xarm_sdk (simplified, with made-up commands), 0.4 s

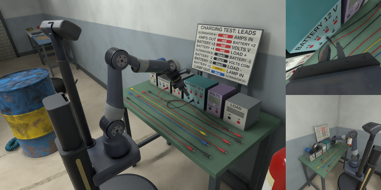R 565 -54 120, 44 -23 -87, -47 -88 0, 22. Base. Camera -215 -815 723, 45 75 -48, 82 -56 -10
arm.set_servo_cartesian([564.6, -54.0, 119.5, 179.9, -29.8, -27.9])
arm.set_gripper_position(169)
base.move(0.0, 0.0, 0.0)

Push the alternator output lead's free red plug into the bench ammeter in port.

arm.set_servo_cartesian([560.2, -156.4, 118.7, 179.8, -30.0, -38.6])
base.move(0.2, 0.0, 0.0)
